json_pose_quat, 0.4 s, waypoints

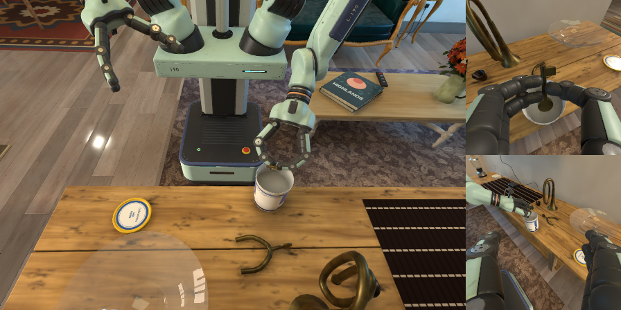R 486 -162 355, 57 64 -52, 71 -70 -10, 152, tips 0 -92 177, 15 90 178, -15 90 178. L 656 162 173, 76 -29 -58, -35 -94 0, 2, tips 0 14 160, 15 -11 160, -15 -11 160. Camera 994 43 653, -62 1 -79, -1 100 2
{"right": {"position": [0.486, -0.162, 0.355], "rotation": [0.226, -0.814, -0.312, -0.435], "gripper": 0.152, "thumb": [0.000, -0.092, 0.177], "index": [0.015, 0.090, 0.178], "middle": [-0.015, 0.090, 0.178]}, "left": {"position": [0.656, 0.162, 0.173], "rotation": [0.082, 0.874, -0.159, 0.451], "gripper": 0.002, "thumb": [0.000, 0.014, 0.160], "index": [0.015, -0.011, 0.160], "middle": [-0.015, -0.011, 0.160]}}

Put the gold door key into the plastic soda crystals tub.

{"right": {"position": [0.485, -0.162, 0.355]}, "left": {"position": [0.656, 0.162, 0.145], "rotation": [0.082, 0.874, -0.159, 0.452], "gripper": 0.000, "thumb": [0.000, 0.003, 0.152], "index": [0.015, -0.002, 0.155], "middle": [-0.015, -0.002, 0.156]}}
